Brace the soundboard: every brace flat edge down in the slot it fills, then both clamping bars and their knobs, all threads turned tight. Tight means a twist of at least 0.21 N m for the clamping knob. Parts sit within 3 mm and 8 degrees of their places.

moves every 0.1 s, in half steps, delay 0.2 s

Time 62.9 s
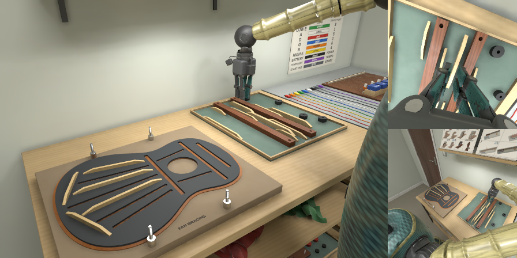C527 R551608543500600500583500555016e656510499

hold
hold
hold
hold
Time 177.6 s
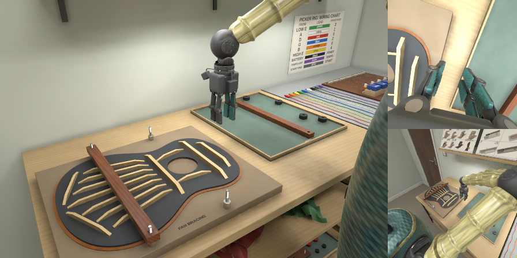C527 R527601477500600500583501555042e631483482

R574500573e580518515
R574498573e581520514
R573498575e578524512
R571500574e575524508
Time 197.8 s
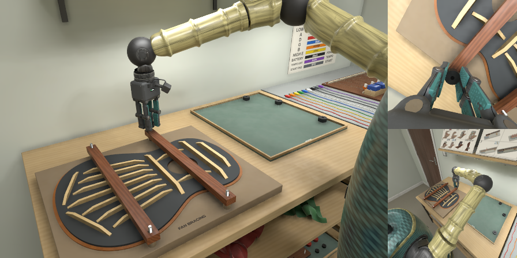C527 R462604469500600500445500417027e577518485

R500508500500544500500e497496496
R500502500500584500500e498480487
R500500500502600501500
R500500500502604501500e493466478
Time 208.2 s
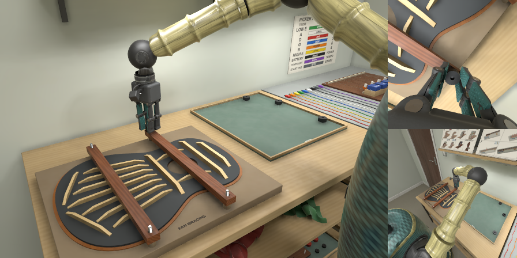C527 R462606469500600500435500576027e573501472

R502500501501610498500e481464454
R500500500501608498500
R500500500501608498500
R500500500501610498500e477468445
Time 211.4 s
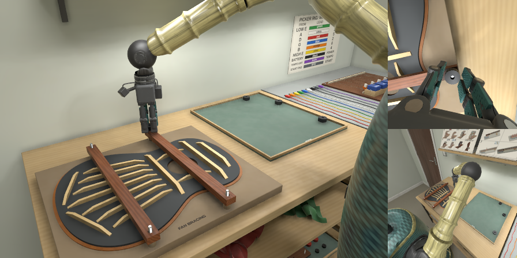C527 R462606470500600500472500596038e572499469

R500502500498390499500
R501500498498392499500e512540536
R499500497500394500500
R500500500500396500500e510536528
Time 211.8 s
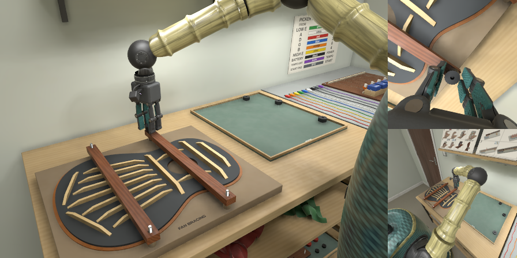C527 R462606470500600500410500543038e575508478

R499500497500396500500
R500500500500402500462
R500500500500468500500e504514509
R500500500500550500500
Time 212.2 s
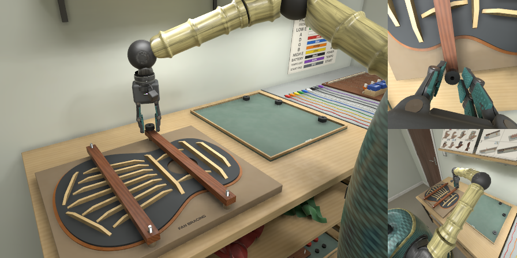C527 R462606469500600501406500466038e577515483

R501500498500594500500
R501500498500606500500e492468477
R501500498500608500500
R500500500500608500500
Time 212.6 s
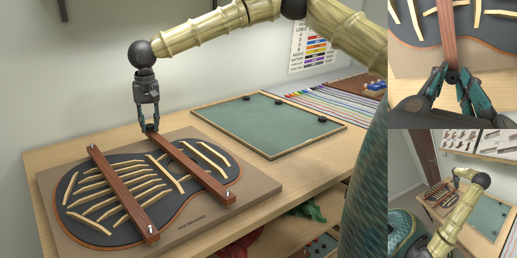C527 R462606470500600500400500502029e575511480

R500500500500610500500e490462468
R500500500502610501500
R500500500502610501500e487462461
R500500500502610501500
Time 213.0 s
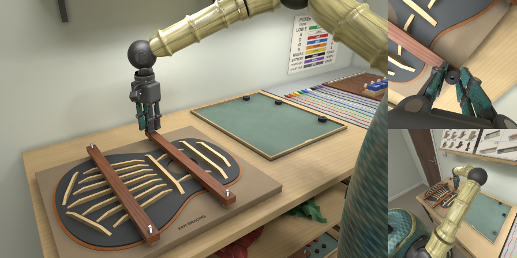C527 R462606470500600500434500575029e573502472

R500500500502610501500
R500500500503610499500e481462451
R500500500503608499500
R500500500503608499500
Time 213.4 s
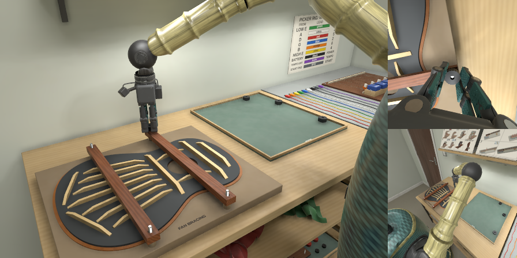C527 R462606469500600499512501599029e569495463

R500500500501610498500
R500500500501610498500e475472441
R500500500503610499500
R500500500503608499500
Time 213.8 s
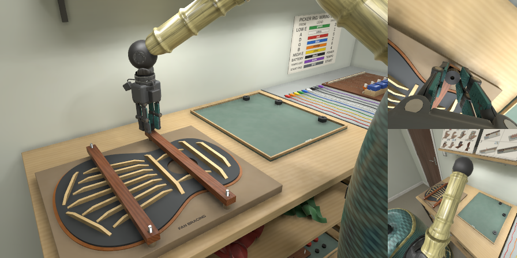C527 R462606469500600499575501566029e565489453

R500500500501608498500e471484435
R500500500501610498500
R502500501501610498500
R500500500501608498500e468492433
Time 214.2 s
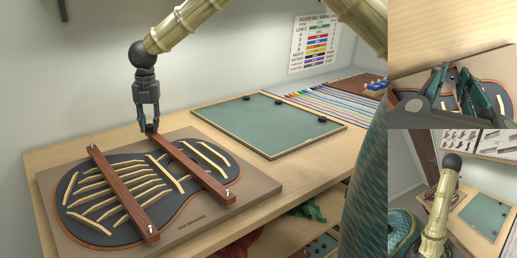C527 R462606469500600499598500478029e558483436

R500500500503580499500
R500500500501536498500
hold
hold
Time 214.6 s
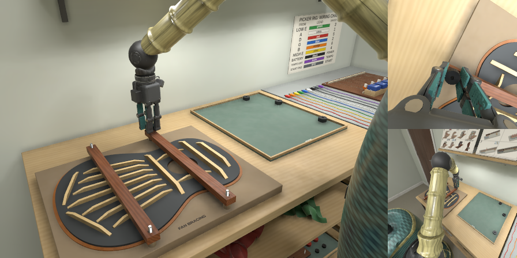C527 R462607469499600500565500424029e553482427

R502500501501452498510
R502500501501406498509e526506557
R502500501501390498500
R502500501500390500500
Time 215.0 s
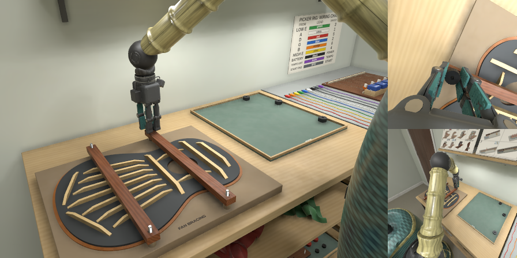C527 R462607469500600500579500439029e556483432

R500500500498390499500e531518573
R500500500498390499500
R500502500500390500500e530526568
R501500498500390500500
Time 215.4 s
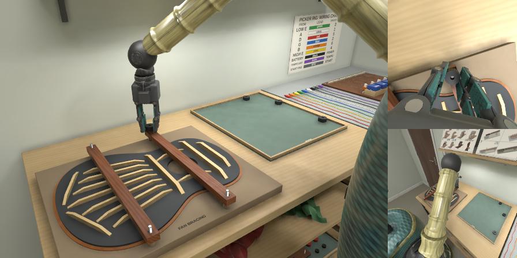C527 R462606469500600500598500518038e562486447

R501500498500392500500
R500500500500392500500e524532558
R500500500498390499500
R500500500498390499500
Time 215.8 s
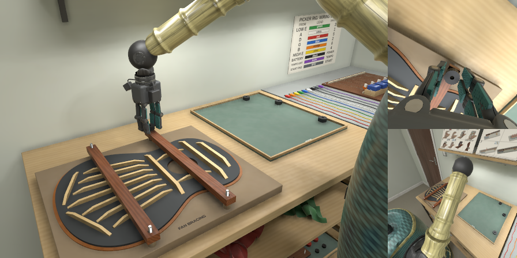C527 R462606469500600500553500585038e568492460

R498500499500392500500e518536548
R499500497500392500500
R500500500500392500500
R500502500500390500500e515542540
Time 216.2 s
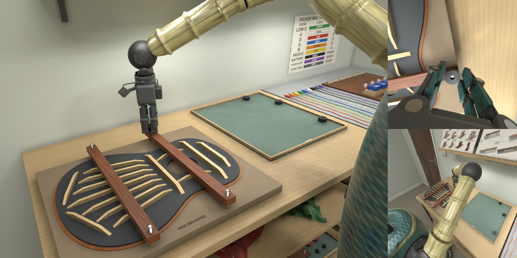C527 R462606469500600500472500596038e572500470

R499500497500390500500
R500500500500392500500
R501500498500394500500e511538531
R501500498500396500500
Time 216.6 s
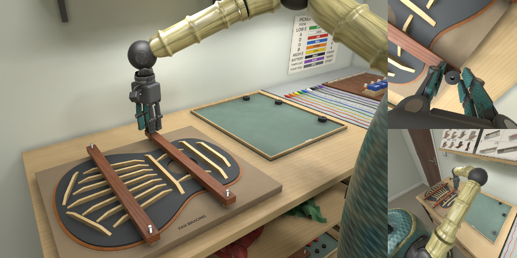C527 R462606470500600500410500543038e575508478

R500502500498396499500
R500500500500402500462e506534523
R498500499500468500500
R500500500500550500500
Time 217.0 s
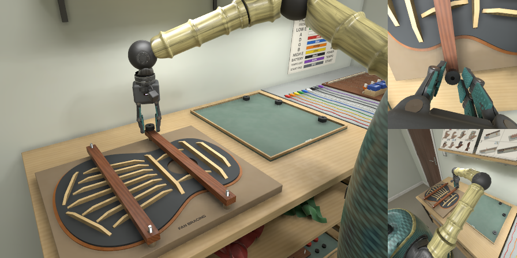C527 R462606470500600500406500466038e577516484

R500500500500594500500e493470478
R500500500500606500500
R500500500500608500500e491466475
R500500500501608498500
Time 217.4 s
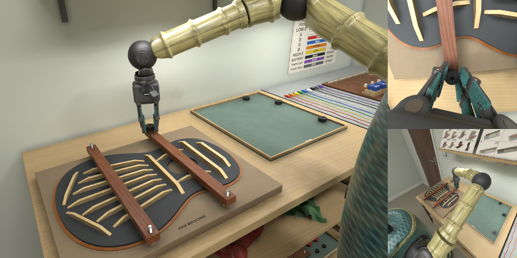C527 R462607469500600500400500502027e576511480

R500500500501608498500e488462467
R500500500501610498500
R500500500501610498500e485462460
R500500500501610498500
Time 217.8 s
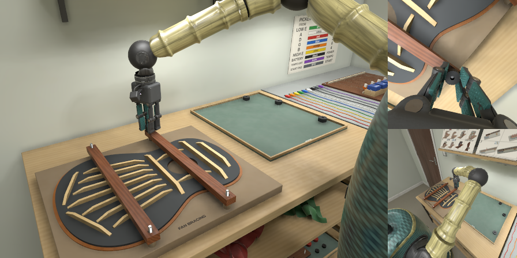C527 R462607469500600500434500575027e573503473

R500500500501610498500e482464457
R500500500501610498500
R500500500501608498500
R500500500501610498500e478468448
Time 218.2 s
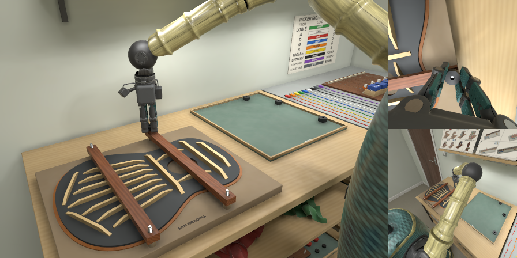C527 R462607469500600500512500599027e569495464

R500500500501610498500
R500500500501608498500
R500500500501608498500
R500500500501610498500e472478438
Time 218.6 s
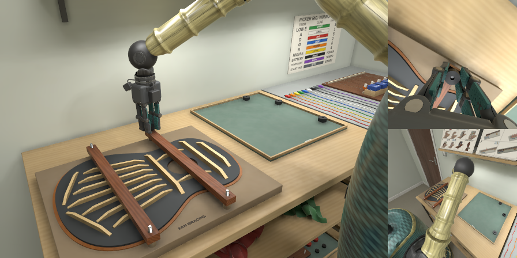C527 R462607469500600500582501558027e564488451

R500500500501610498500
R500500500501610498500
R500500500501610498500e469488431
R500500500501608498500
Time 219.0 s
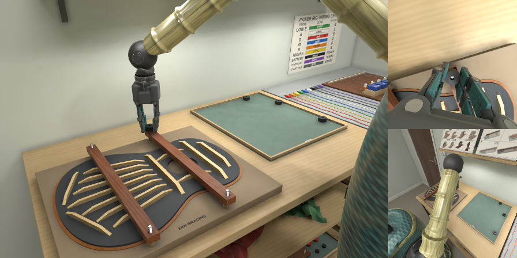C527 R462607469499600499598500478027e558484437

R500500500501580498500
R500498500501536498500
hold
hold
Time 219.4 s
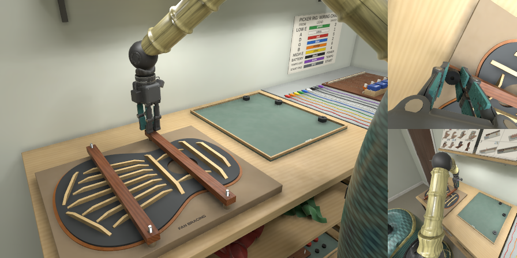C527 R462607469499600500562500422027e553482427

R500500500501452498511e514502533
R500500500501406498500
R501500503500390500500
R500500500500390500500e531514569
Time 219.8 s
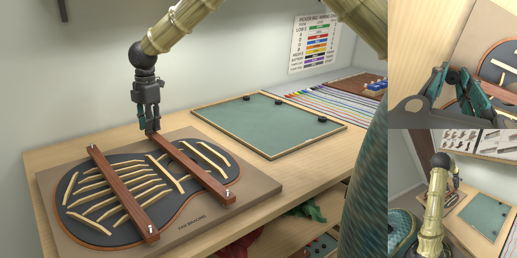C527 R462607469500600500579500439038e556483433

R499500497500390500500
R500500500500390500500
R500500500498392499500e529526565
R501500498498392499500
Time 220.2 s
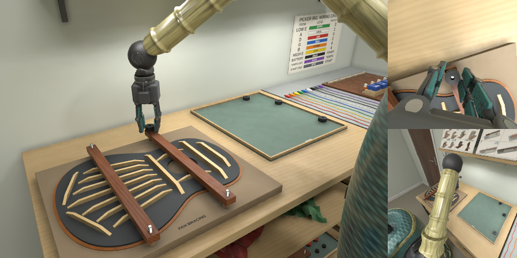C527 R462607469500600500598500518038e562486447

R500502500500392500500e524532561
R500500500500390500500
R501500498500390500500
R501500498500392500500e520536552
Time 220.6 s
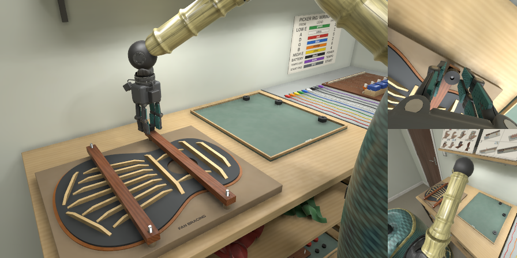C527 R462607470500600500553500585038e568493461

R500500500500392500500
R500500500500392500500
R499500497500390500500e514542542
R499500497500390500500
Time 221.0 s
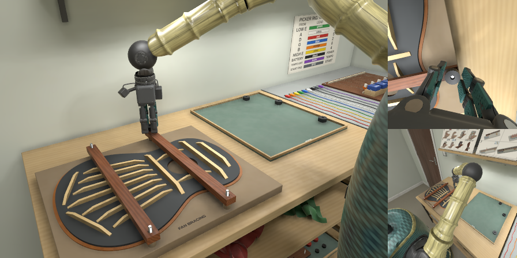C527 R462607470500600500472500596038e572500471

R500502500498392499500
R500500500500392500500e510540532
R500500500500392500500
R502500501500404500462
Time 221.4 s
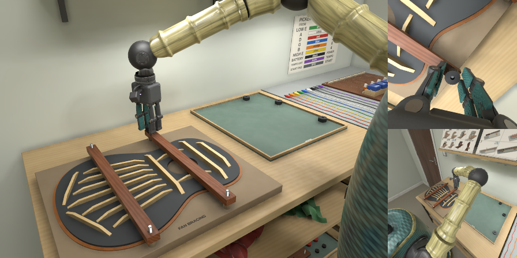C527 R462607469500600500410500544038e575509479

R500500500500478500500e501508507
R499500497500562500500
R501500498500602500500e491468475
R500500500500610500500
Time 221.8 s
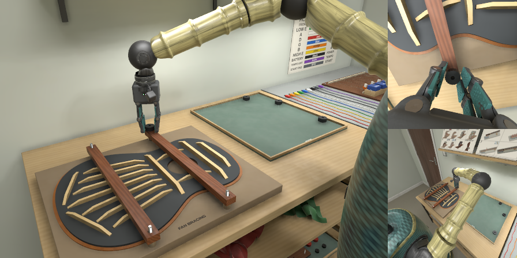C527 R462607470500600500400500508028e575511480

R500500500500610500500e487464468
R500500500501608498500
R500500500501608498500e484464462
R500500500501608498500
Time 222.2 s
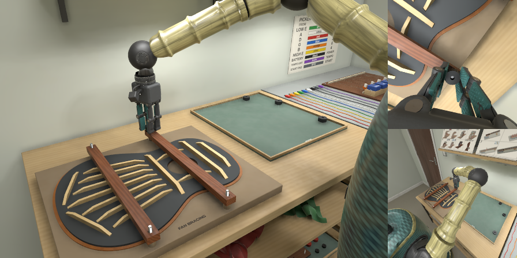C527 R462607469500600500438500579027e573503473

R500500500501608498500e482464457
R500500500501610498500
R500500500501608498500
R500500500501608498500e478468448
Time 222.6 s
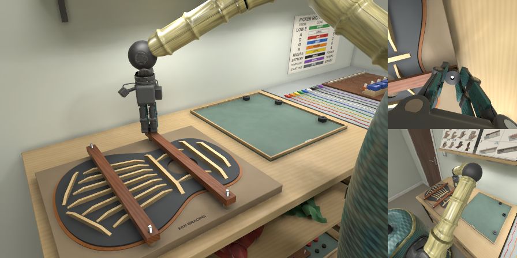C527 R462607469500600500516500599027e569495464

R500500500503608499500
R500500500503608499500
R500500500501608498500e473476440
R500500500501608498500
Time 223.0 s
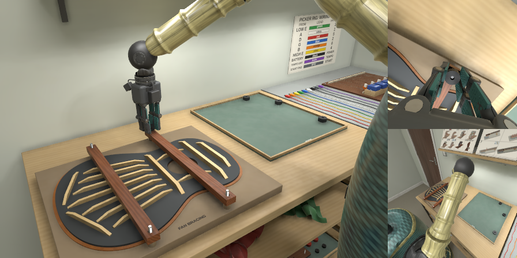C527 R462607469500600499584501555027e564488451

R500500500501608498500
R500500500503606499500e470484437
R500500500503582499500
R502500501501554498500
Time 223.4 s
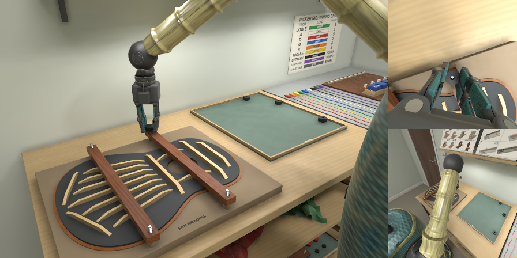C527 R462607469499600499597500475027e558484438

R500500500501528498500
hold
hold
R500500500500454500511
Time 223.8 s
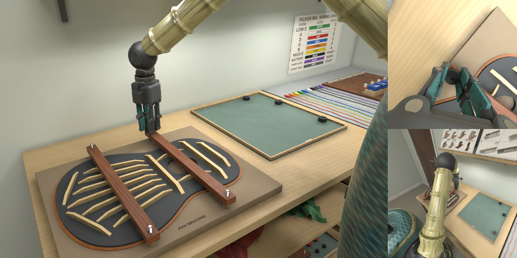C527 R462607469500600500582500443027e556483433

R502500501500406500500
R502500501500390500500e531516566
R500498500500404500461
R498500499500476500500
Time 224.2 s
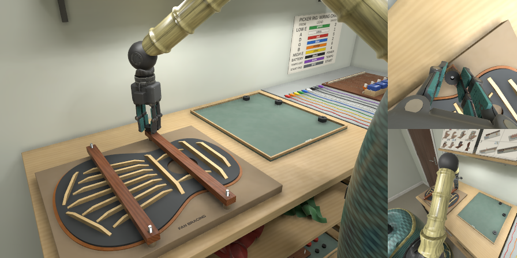C527 R462607470500600500599500485038e560485443

R498500499500552500500e486492472
R500500500500586500500
R500500500500594500500
R500500500501594498500e474490443
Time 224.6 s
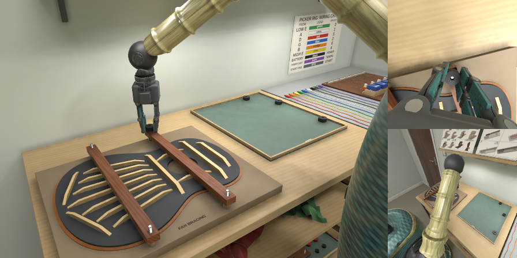C527 R462607469500600500599500487027e559484440

R500500500500496500500
hold
hold
hold
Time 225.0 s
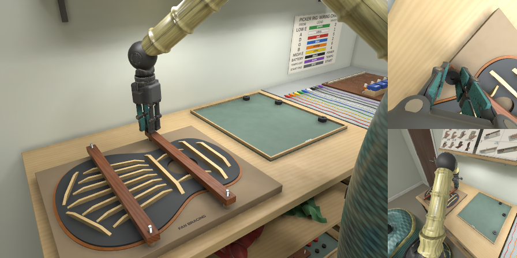C527 R462607469500600500592500461027e558484437

hold
R500500500500514500500
R500500500500526500500
R500500500500522500500
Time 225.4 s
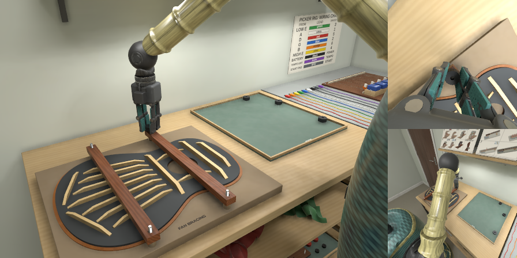C527 R462607469500600499592500461027e558484437

hold
hold
R500500500500502500517
hold
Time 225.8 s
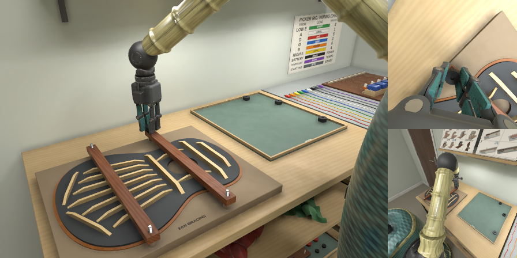C527 R462607469500600499587500451027e557483435

hold
hold
hold
hold
